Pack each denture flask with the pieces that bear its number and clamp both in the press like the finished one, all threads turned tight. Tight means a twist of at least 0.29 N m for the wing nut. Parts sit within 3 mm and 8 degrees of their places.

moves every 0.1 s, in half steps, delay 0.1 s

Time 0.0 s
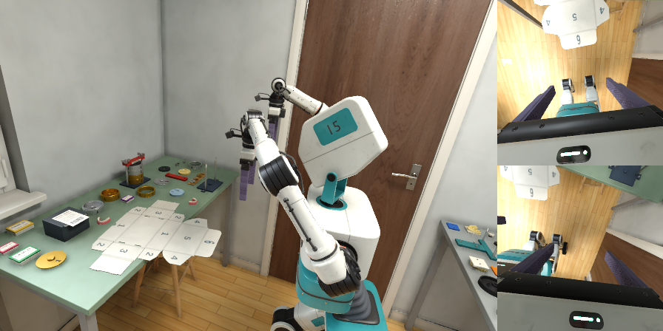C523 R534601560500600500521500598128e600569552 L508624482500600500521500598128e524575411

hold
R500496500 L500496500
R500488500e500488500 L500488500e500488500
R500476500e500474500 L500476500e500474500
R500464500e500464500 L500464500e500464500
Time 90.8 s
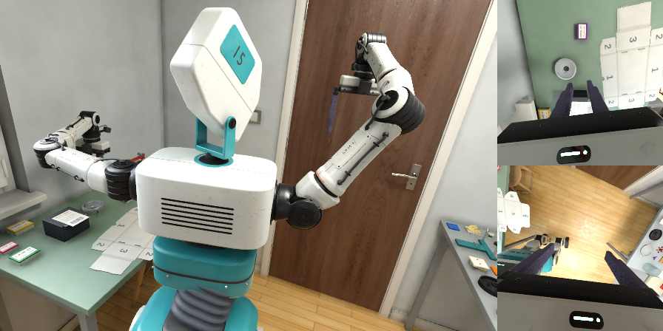C523 R588558473500600500599500485128e584526408 L345648536500600500598500479035e354590464

B517499498
hold
hold
hold
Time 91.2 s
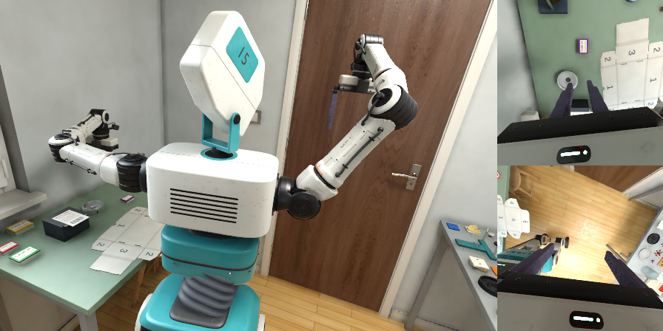C523 R590558478500600500599500484128e585526412 L347648542500600500598500478035e355590468

hold
hold
hold
hold
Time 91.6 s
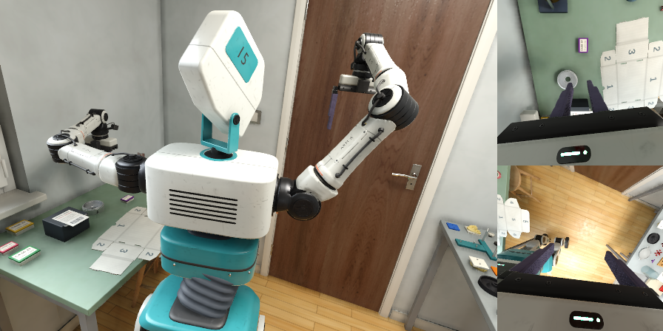C523 R590558478500600500599500484128e585526412 L347648542500600500598500478035e355590468

hold
hold
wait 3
L484508498500506500500
L469522493500514500500
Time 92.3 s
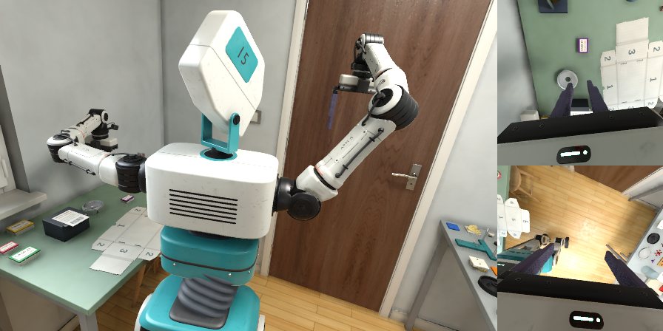C523 R590558478500600500599500484128e585526412 L345648542500600500597500476035e355590468

L465546492500522500500
L465566492500526500500
L467578493500528500500
L469580493500528500500
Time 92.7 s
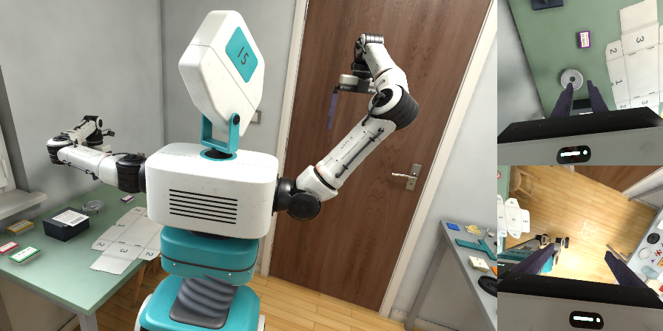C523 R589558478500600500599500484128e585526412 L339659541501600500592500461035e354593467

L471576495500526502500
L473566495500524502500
L475548495502520500500
L479532496502514500500
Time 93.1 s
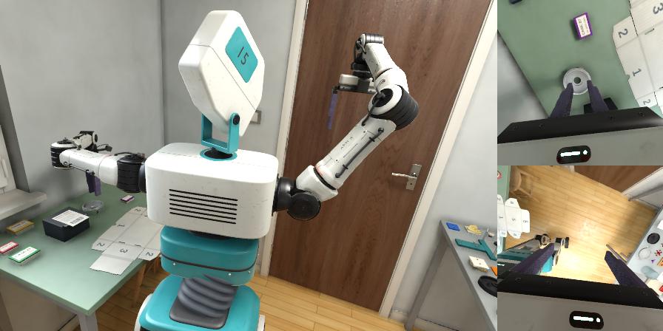C523 R590558478500600500599500484128e585526412 L332676539501600500582499443035e355597469

L488514499
L498504500
hold
hold
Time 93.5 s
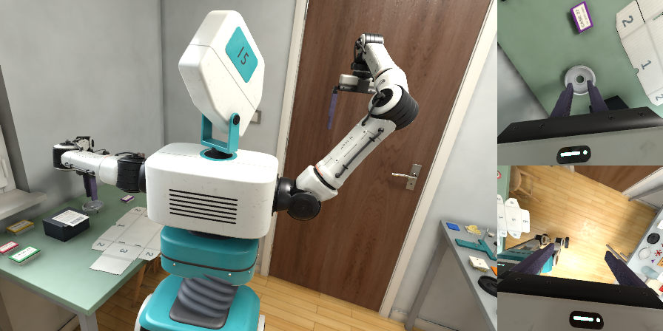C523 R590558478500600500599500484128e585526412 L330678539500600500580500440035e356598469

hold
L498504500500500500540
L498510500500500500540
L500516500500500500540
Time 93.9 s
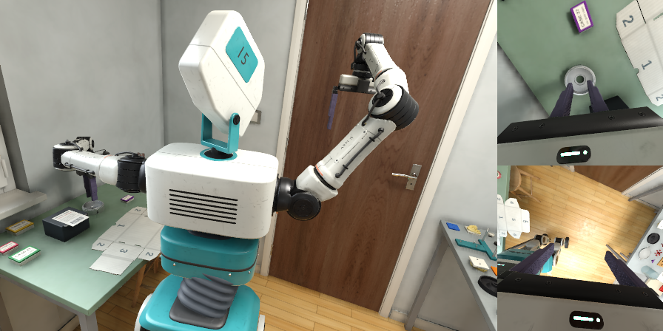C523 R590558478500600500599500484128e585526412 L330679539500600500580500441035e356598469

L502518500500500500540
L500518500500500500540
L500520500500500500532
L500520500
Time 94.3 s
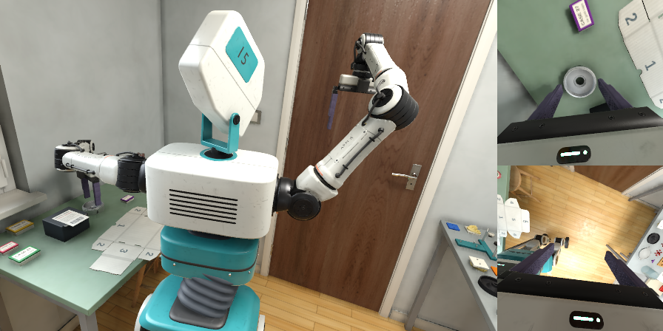C523 R590558478500600500599500484128e585526412 L330683539500600500580500441103e356600470

L500518500
L500520500
L500526500
L500528500
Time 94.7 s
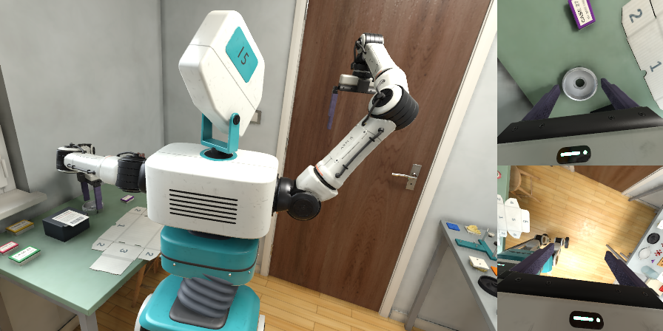C523 R590558478500600500599500484128e585526412 L330689539500600500580500440103e357602471

L500524500
L498514500
hold
hold
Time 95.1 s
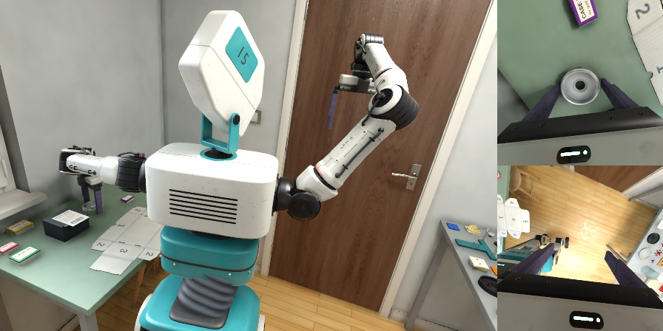C523 R589558478500600500599500484128e585526412 L330692539500600500580500441103e358603472

L502500500
hold
L500500500500500500483
hold
hold
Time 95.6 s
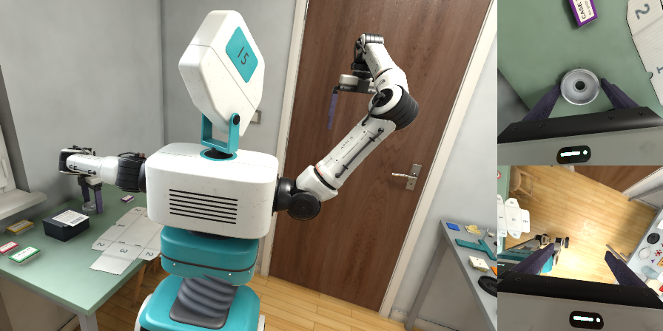C523 R589558478500600500599500484128e585526412 L330692539500600500580500441103e358603472

hold
hold
hold
L500498500
L500480500500500500493
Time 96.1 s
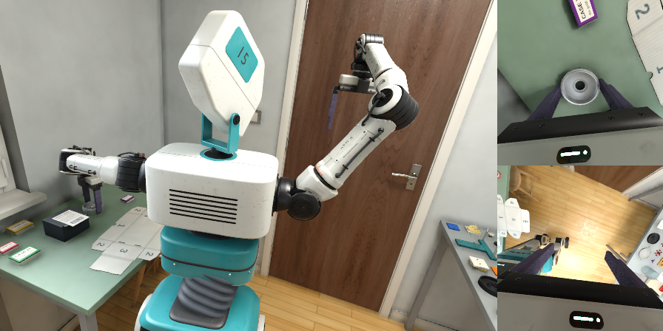C523 R589558478500600500599500484128e585526412 L330692539500600500580500440091e358603472

L502458500500498500504
L517438492500488500500e481466470
L538432480500480500500
L561448466500474500500
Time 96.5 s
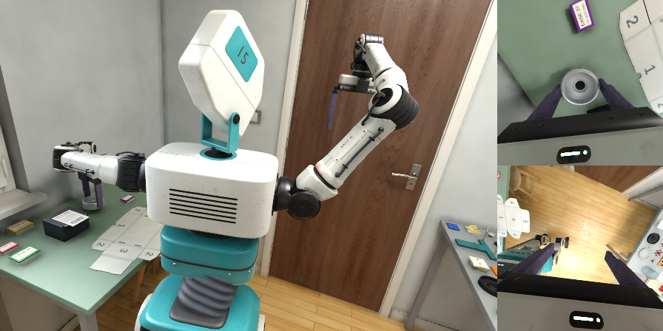C523 R589558478500600500599500484128e585526412 L334680537500600501585501447091e354597466

L580472458500472498500
L592490452498472498500
L594502452498472498500
L588508455500472498500
